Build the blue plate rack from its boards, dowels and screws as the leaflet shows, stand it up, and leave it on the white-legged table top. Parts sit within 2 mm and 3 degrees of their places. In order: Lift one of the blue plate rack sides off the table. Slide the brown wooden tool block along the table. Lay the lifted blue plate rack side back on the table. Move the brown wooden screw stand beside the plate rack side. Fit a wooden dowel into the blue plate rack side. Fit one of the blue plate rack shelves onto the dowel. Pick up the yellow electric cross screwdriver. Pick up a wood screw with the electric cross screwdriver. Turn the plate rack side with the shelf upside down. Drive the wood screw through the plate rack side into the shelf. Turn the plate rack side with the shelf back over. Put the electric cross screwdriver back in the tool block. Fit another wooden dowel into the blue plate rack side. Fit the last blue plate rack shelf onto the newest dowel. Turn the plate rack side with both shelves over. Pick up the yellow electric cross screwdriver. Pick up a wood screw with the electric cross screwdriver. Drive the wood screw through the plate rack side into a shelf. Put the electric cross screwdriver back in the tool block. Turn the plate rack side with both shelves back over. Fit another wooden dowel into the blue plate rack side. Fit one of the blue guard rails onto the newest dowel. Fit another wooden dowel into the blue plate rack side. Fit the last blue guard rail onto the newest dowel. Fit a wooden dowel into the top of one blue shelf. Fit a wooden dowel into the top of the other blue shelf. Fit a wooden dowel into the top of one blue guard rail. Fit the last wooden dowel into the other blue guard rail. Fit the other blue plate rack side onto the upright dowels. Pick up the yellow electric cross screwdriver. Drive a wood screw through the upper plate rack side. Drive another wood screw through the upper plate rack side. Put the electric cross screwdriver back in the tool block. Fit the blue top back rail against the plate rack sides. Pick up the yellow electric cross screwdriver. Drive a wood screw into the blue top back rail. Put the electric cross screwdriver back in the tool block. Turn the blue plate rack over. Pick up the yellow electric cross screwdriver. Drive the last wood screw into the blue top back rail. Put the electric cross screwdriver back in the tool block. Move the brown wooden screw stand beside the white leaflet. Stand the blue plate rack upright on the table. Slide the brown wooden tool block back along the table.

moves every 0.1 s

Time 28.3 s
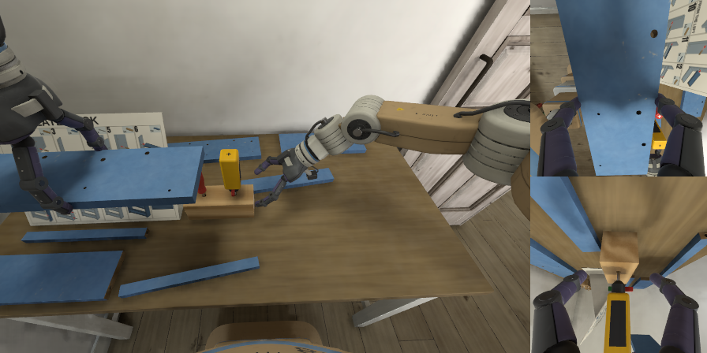C548 R497614342429570497504500400094t500444646i500555646e586546305 L430563307500600500494500600103t500559647i500440647e392491268

R501476498e497488498 L501475498e503479502
R501479498e496489499 L501477498e503479502
R502488499e495495499 L501486499e502486503
R501494499e495500499 Le501494504
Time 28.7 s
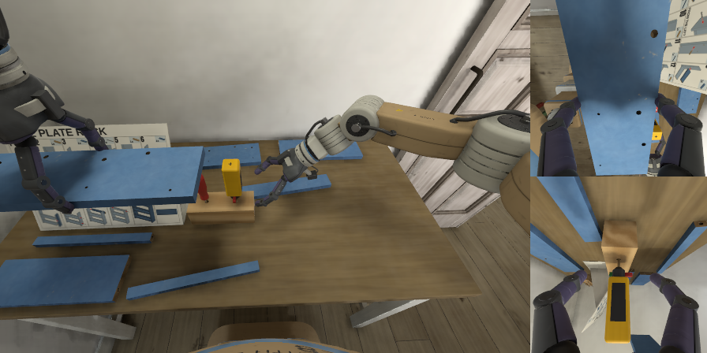C548 R498615343429570497504500400094t500444646i500555646e585550305 L430564308500600500494500600103t500559647i500440647e392492269

Re496501501
L501497498
hold
hold
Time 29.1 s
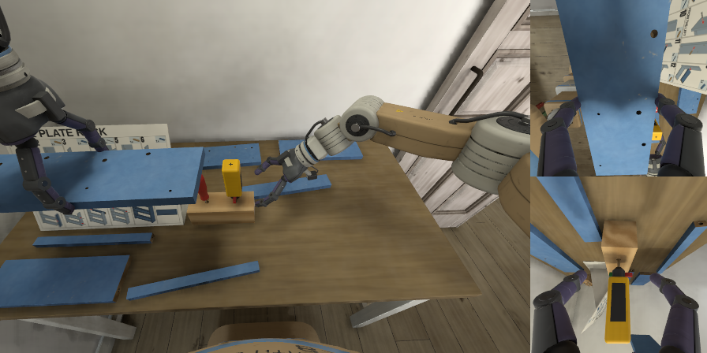C548 R497614343429570497504500400094t500444646i500555646e585551305 L430564308500600500494500600103t500559647i500440647e392492269

B500500498
B500498491
B501495480
B502492469
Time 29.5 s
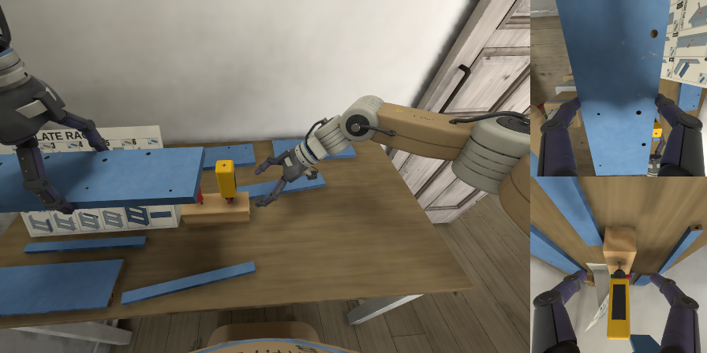C548 R498614343429571497504500400094t500444646i500555646e584551306 L430564308500600500494500600103t500559647i500440647e392492268

B502489459
B502487450
B502485441
B502483435
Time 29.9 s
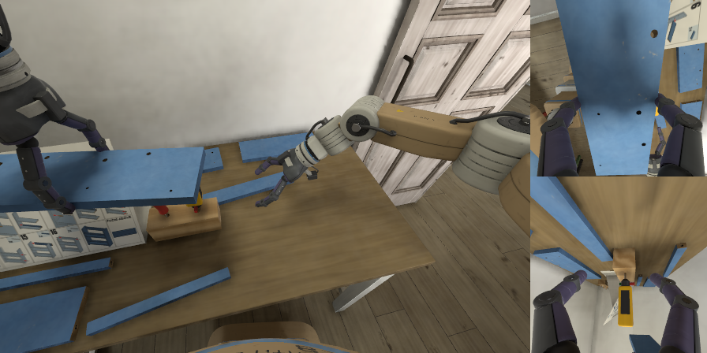C548 R498614342429571497504500400094t500444646i500555646e583551306 L430564308500600500494500600103t500559647i500440647e391492266

B502481427
B502480423
B502480422
B502479420
